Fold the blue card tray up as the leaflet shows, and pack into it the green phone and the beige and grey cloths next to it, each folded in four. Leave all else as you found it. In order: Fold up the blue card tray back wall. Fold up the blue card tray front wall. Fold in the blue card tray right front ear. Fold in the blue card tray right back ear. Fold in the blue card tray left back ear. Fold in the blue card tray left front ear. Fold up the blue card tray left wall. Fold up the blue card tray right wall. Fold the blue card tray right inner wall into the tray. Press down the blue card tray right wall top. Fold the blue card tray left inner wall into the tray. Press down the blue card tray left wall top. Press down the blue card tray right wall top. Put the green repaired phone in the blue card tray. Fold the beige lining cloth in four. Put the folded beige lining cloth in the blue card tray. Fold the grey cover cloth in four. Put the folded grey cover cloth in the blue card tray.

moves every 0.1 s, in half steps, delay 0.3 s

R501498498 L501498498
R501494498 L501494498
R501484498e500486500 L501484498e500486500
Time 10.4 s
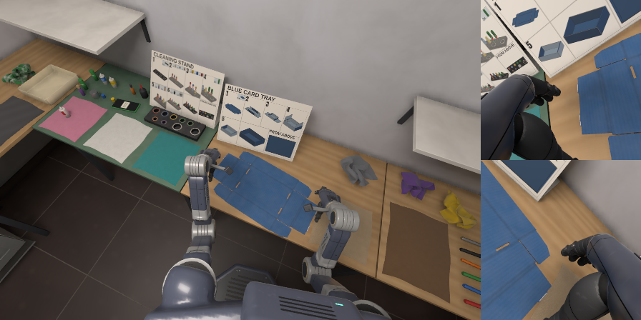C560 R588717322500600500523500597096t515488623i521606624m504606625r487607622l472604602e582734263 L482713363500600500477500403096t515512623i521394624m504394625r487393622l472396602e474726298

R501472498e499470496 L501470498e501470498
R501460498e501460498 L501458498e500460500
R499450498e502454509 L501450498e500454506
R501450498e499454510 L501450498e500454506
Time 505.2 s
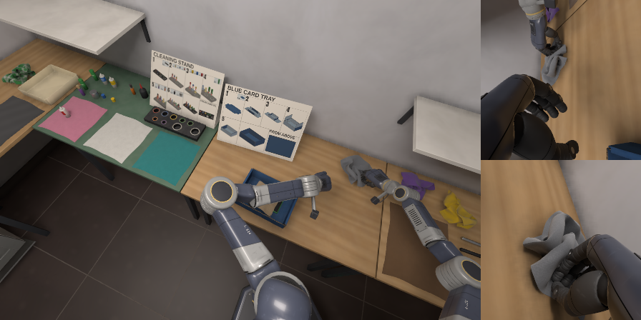C560 R668748364517596523460485591000t516545620i520556624m504558624r488557622l472559609e673681255 L587715343494591541401499486040t515481625i521426625m504425625r488424622l473423609e490648305

Rt501505499i500496499m500498500r500498500l500498500
Rt501505498i500495499m500498499r500498500
Rl500498500
Rt501506498m500498500r500498500
Rm500499500
Rt501505498l500499500
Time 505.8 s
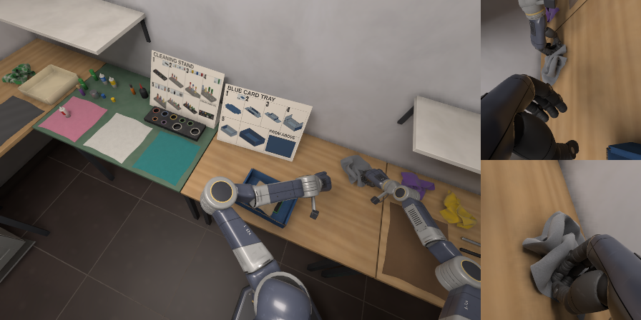C560 R668748364517596523460485591000t516546621i521556624m504554624r488553622l472555609e673681255 L587715343494591541401499486040t515481625i521426625m504425625r488424622l473423609e490648305

R500498494t501504499m500499500r500499500l500499500
R500486492
R500480494498502499500t500502499i500496499r500501500
R500482494500508500500t500496501i500499500m500502501r500504500l500503500
R498484493499516502500t500490502i500503500m500505501r500507500l500506500
R498482493499522504500i500503500l500506500e503462509
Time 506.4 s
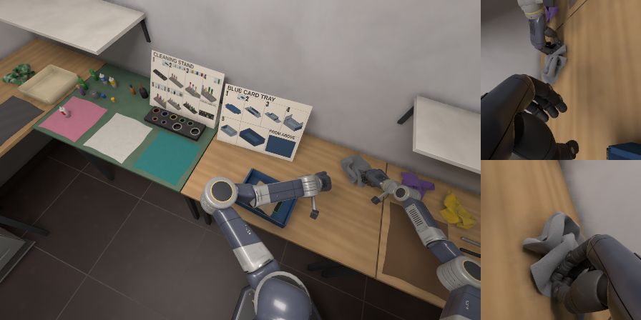C560 R668747364517596522460486591000t516546622i521556624m504554624r488552622l473554609e674680255 L587715343494591541401499486040t515481625i521426625m504425625r488424622l473423609e490648305

R496482493499528504500t500489502i500506501m500506501r500507500l500507500e498446512
R498482493501532504500t499495501i500503501m500503500r500503500l500504500
R496486493501534504500t500493500i500506500m500506500r500506500l500507500
R496492493500534506500t500498500i500501500m500501500r500501500l500501500
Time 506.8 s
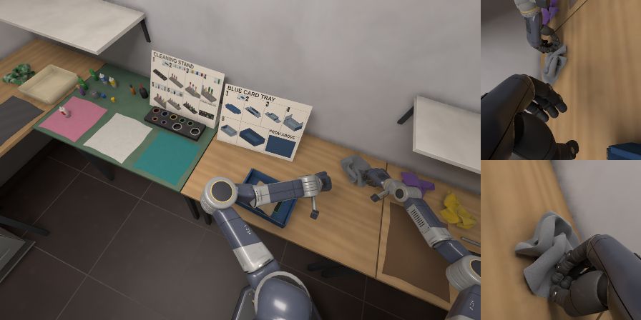C560 R668743363518596520471486595005t516538623i521558625m504558625r488558622l473559609e676673255 L587715343494591541401499486040t515481625i521426625m504425625r488424622l473423609e490648304

R498496493500534506500t500493500i500507500m500507500r500507500l500507500
R496498493501534504500t500498500i500502500m500502500r500502500l500502500e483492514 Le501504502
R496500493501534502500t500492500i500508500m500508500r500508500l500508500
R494502492501534502500t500498500i500501500m500501500r500501500l500501500
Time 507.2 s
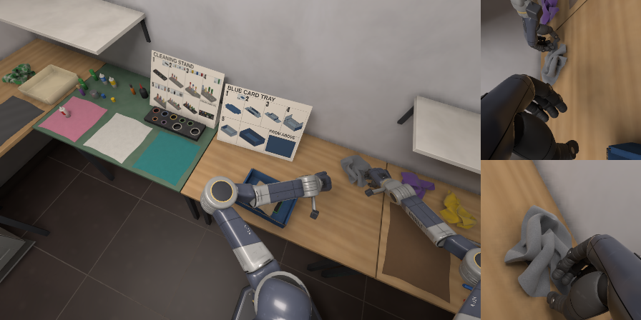C560 R668741362519597515498485599018t515531624i521563625m504563625r488564622l473566609e673661259 L587715343494591541401499486040t515481625i521426625m504425625r488424622l473423609e490648305

R493502494501534502500t500492500i500508500m500508500r500508500l500508500
R493500494503534503500t500498500i500501500m500501500r500501500l500501500
R495504494503532503500t500492500i500508500m500508500r500508500l500508500
R495506494501528502500t500498500i500501500m500501500r500501500l500501500
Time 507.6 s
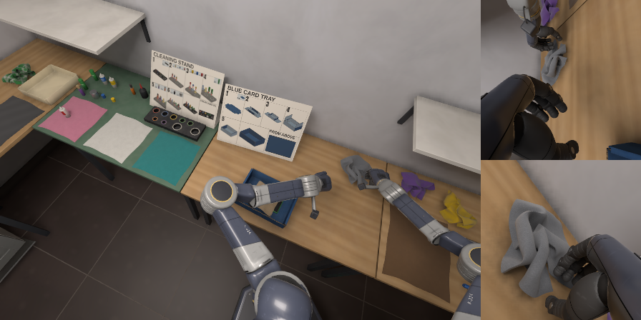C560 R667741360520597510524485596029t515525624i521569625m504569625r488569622l473571609e669660262 L587715343494591541401499486040t515481625i521426625m504425625r488424622l473423609e490648305

R495506496501522502500t500494500i500506500m500506500r500506500l500506500
R495504496502516501500i500504500
R499502498500510500500
R499500498
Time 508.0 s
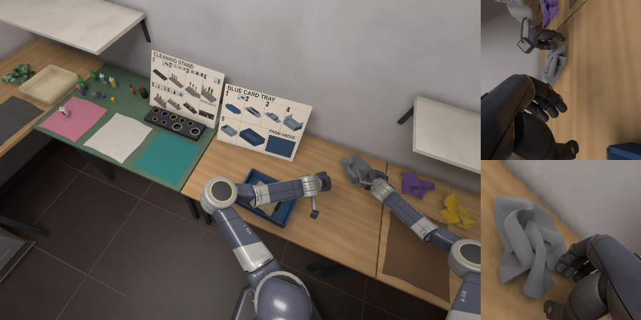C560 R666742360520598507545484588040t515519624i521574625m504574625r488575622l473577610e665662265 L587715343494591541401499486040t515481625i521426625m504425625r488424622l473423609e490648305

hold
hold
hold
hold
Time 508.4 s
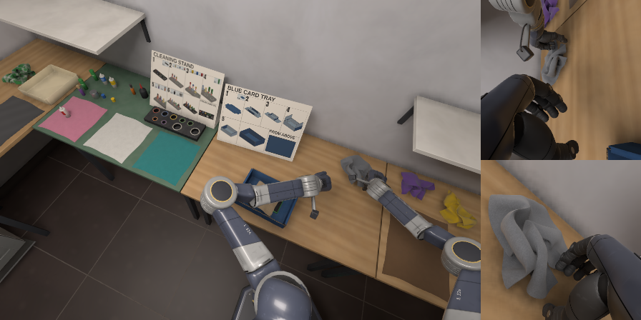C560 R665743360520598506551484585048t515516624i521578625m504578625r488579622l473581610e664663265 L587715343494591541401499486040t515481625i521426625m504425625r488424622l473423609e490648305

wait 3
R502506499497502503500
R502512499494506505500
R500514500494506507500
R498512499496504507500
R499510498
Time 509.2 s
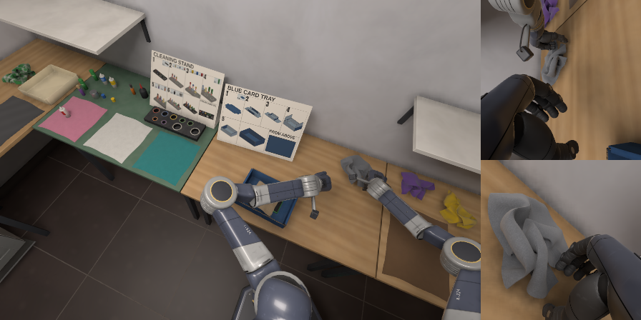C560 R666744360519598504552486584048t515516624i521578625m504578625r488579622l473581610e663663266 L587715343494591541401499486040t515481625i521426625m504425625r488424622l473423609e490648305

R501508496499502502500
R501506496
R501508496t500501500r500498500l500498500
R502508499t501506500i500497500m500499500
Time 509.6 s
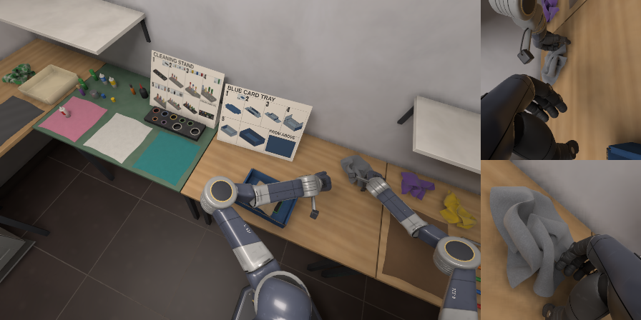C560 R665747360515599501555491583048t515516624i521578625m504578625r488579622l473581610e661667266 L587715343494591541401499486040t515481625i521426625m504425625r488424622l473423609e490648305

R504508501t501511499i500495499m500497499r500496500l500496500
R504508501t501516498i500493499m500496499
R504508501t501513498r500495500l500495500
R503506503t502512498i500495500m500496500
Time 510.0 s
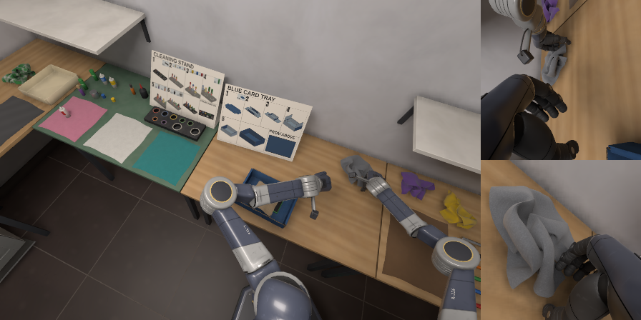C560 R665747360515599501555491583045t514517624i521576625m504577625r488576622l473579610e661667267 L587715343494591541401500486040t515480625i521426625m504425625r488424622l473423609e490648305

R503504503t501505500m500496500r500495500l500495500
R504504501t501506499i500496500m500496500r500496500l500496500
R504502499t501503500i500497500m500497500r500495500l500495500
R506504502t501506499i500495499m500496500
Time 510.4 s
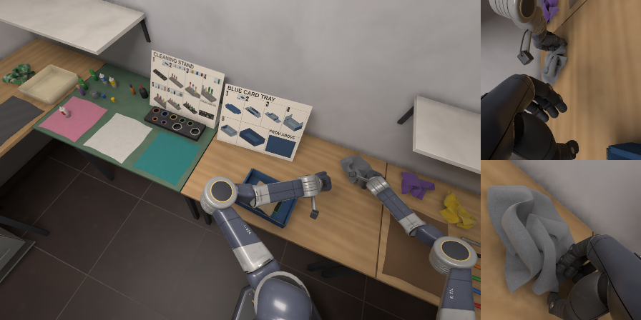C560 R666747361515599501555491583025t515531622i521569625m504572624r488571622l473573609e660668267 L587715343494591541401499486040t515481625i521426625m504425625r488424622l473423609e490648305

R505502504t500503500i500497500r500497500l500497500
R504502501t501505499i500496499m500496499r500497500l500497500
R504502501t501506499i500496500m500497500r500497500l500497500
Rt501506499m500497500r500497500l500497500
